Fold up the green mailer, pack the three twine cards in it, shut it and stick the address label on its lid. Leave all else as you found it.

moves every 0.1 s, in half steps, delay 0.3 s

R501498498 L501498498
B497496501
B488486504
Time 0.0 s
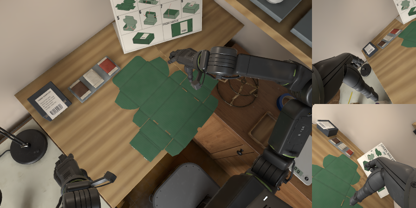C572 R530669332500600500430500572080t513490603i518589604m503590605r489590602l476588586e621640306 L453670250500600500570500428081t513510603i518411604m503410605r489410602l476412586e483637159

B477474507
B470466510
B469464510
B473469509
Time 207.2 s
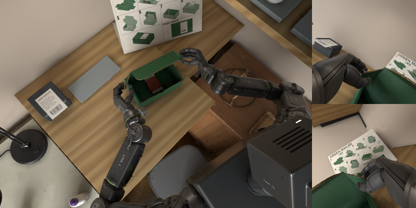C572 R535699365407528523523497597017t513524604i518554605m503553606r489552603l477555592e642703324 L483699332521527594597503477016t513474604i517445605m503446605r490446602l477445592e470710220

Rt500504500i500495500m500494500r500499499l500495500 Lt499497500i500505500m500505500r500505500l500505500
Rt500504500i500495500l500495500 Lt500496500i500505500m500505500l500505500
Rt500499500i500495500l500495500 Lt500496500i500505500m500505500r500499500l500504500
Rt500504499i500498499m500498499r500499500l500494500 Lt500501500i500505500m500502500
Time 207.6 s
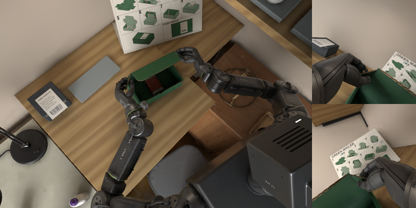C572 R534698365407528523523497597006t513528604i518548605m503546606r489546603l477549592e642704324 L483698333521527594597504477007t513471604i517450605m503452605r490452602l476451592e470710220

Rt501511496i500496498m500497498r500499500 Lt500497499i500501499r500501500l501504500
R499500497t502518493i499495496m501495497l501499500 L503498499500498500500t501490497i500503498m501503498r500502499
R496500494500506500500t502518493r501498499l501498499 L506498501500494500500t502484494i500505497m501504498
R491498491499512502500i500496498m501495497 L512498504500488500500t502482493r500502499
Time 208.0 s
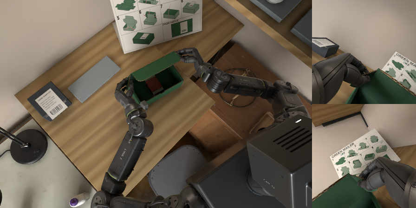C572 R534698365407528523523497597002t513528605i517543605m503543606r489547602l476543592e642704324 L483698333521527594597504477002t512471605i517456606m503455606r489452602l476455592e470710220

R486496488497512501500t501516494m500494497 L516498508500488500500i500505498m500505498l500502499
R482496486497508501500i500495498l501499500 L517496511499490497500t501485494i499506498m500505497
R480496487t500514495i499494498 L519496512i499508497m500506497
R480498486t500513495i499492497 L520498510t501487495
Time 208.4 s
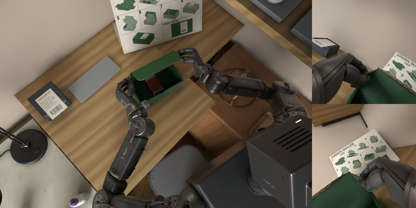C572 R533698364408528527527497596000t513531604i517543604m504544605r490545601l477542592e638706324 L484698334517527595598504481000t513468604i518457604m504456606r489455601l477457592e473712223

R482502482502500501500 L523500507502502501500i499509497
R486506479t501513495i500491497m501492497l500499500 L525504504t501486495i499509496
R492514471503496504500 L530512495504504502500
R499522466503494504500e511510483 L531522487506506501500
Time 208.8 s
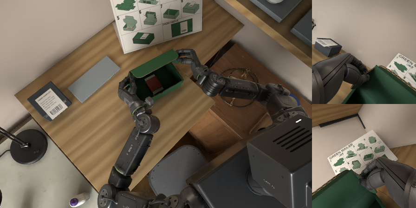C572 R531698363409528530530497595000t513533603i517546605m503546606r490545601l478541592e635708323 L485698335513528595599503486000t513467603i518454605m503453606r489455601l477459591e475713226

R504530462504494505500e518510478 L531530480506506501500
R507536463506494505500e523510473 L530538477505506503500e511510465
R508542466506494505500e525512468 L526544475505506503500e512510463
R507548468504494505500e524512465 L523550478505506503500e513510462
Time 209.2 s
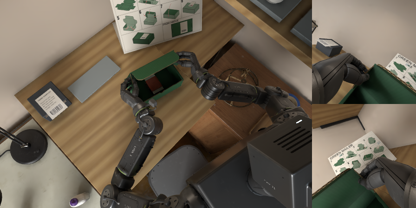C572 R532700360409527532532495595003t514534603i518550607m504550608r490545601l478540592e637710320 L488699333512526596599506487003t514465603i517449606m503449608r489454602l477459591e477716223

R507552472505496503500e522510466 L519554480505504503500e516510461
R507554477505496503500 L516554481505504503500e516508465
R506552483505496503500 L514552487505504503500
R505550487503494504500e514514464 L510550489505506503500
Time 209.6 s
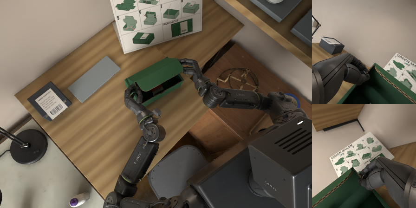C572 R535705355408522533532492595005t514532604i519550607m504550608r490544601l478540592e640712315 L491705328511522597599508486005t514466604i517449606m503448608r489455601l477459591e479717218

R501536489 L508536493t502485494i500513496m501511496
R499526493500496500500t502517494i499489496m500490496l493499500 Li500512496m501509496l493500501
Rm500491496l485499501 Lt502483493l485500501
Rt501517494i498488495m500489495l490498500 Lt500484494i499513496m500511495l491502501
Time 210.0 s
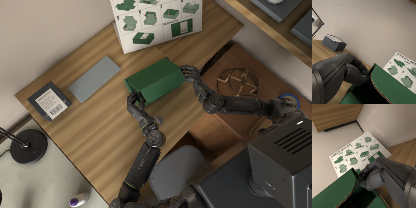C572 R537713352407518533532488594006t513530604i518549606m504549608r490544601l484542592e643715308 L493713325511517598598513487006t513469604i517450606m503450608r489455601l484458591e482719212

hold
hold
R493492501493496496500t500509497i500494498m501495498r499500500l497499501 L502492505494502495500t500492497i500507498m501505498l497501500
R495472502490494493500t501500500i501501500m501500500r499500500l500500501 L497474501490500493500t501500500i500500499m501500500r500501500l500499500
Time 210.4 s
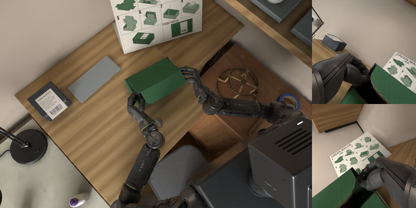C572 R537714352407517534532487594006t514530604i519549606m503548608r490545601l487542591e643715307 L493713325511517598598513486006t514469604i518450606m504450608r490455602l486457591e482719211

R519470489497488485500t500499500i501501500m500501500r500501500l501502500 L490470468t500501500i500499500m501499500r500499500l501500499
R549478475509482478500t500498500i501502500m500502500r500502500l500502499e570436527 L479478431494504499500t500501500i500498500m500497500r500498500l500498500e460458433
R568486481523476464500t499499499i500503500m500503500r500503500l499503500e594404537 L463478418492512512500t499500499i500497500m500496500r500497500l499497500e434432419
R572484499534470452500t498506498i500504500m500504500r500503500l501503500e594376553 L451466437485520524500t499494498i500497500m500496500r500496500l501497500e410406434
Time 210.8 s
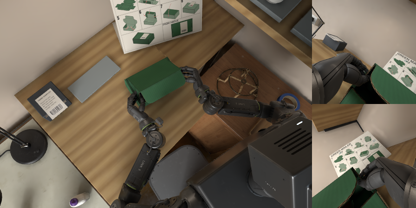C572 R536711352407521532530489595008t515529605i518550606m503549608r490546602l487542592e644713310 L493711325511520597599510487008t515470605i518449606m504450607r490455602l486457591e481718211

R557484520538464443500t498499499i500508500m500510499r500508500l501508500 L447450480475532539500t498501498i500493499m500492499r500492500l499491500
R544486533539462441500t498489500i500511499m500510498r500510500l496521500 L451440517470540550500t499511500i500489499m500489498r500488500l496483501
R534488540537462440500t498484500i499514499m500514498r500514501l495524500 L461430532465544556500t499517500i500486499m500489498r500484500l496480501
R527488539539464441500t499482500i499516499m500513499r500516501l495521500 L478422529464544558500t499515500i499487500m500488499r500488501l496483501
